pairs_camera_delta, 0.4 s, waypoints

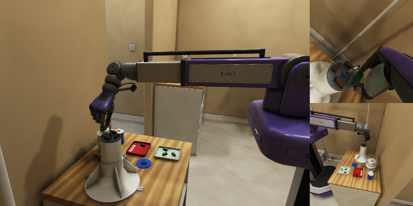R -199 91 759, -12 94 33, -29 29 -91, 4, tips 15 31 121, 15 66 123, 7 33 70, -8 28 64, -17 31 57. Camera 584, 2 -95 -30

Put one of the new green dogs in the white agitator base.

position x=+0 y=+17 z=+6 rotation rx=+0.1 ry=+0.1 rz=+0.1 grip=-4 thumb thumb_x=+1 thumb_y=+13 thumb_z=-4 index index_x=+2 index_y=-14 index_z=-3 middle middle_x=+0 middle_y=-1 middle_z=+1 ring ring_x=+0 ring_y=+0 ring_z=-2 little little_x=+1 little_y=+0 little_z=+1
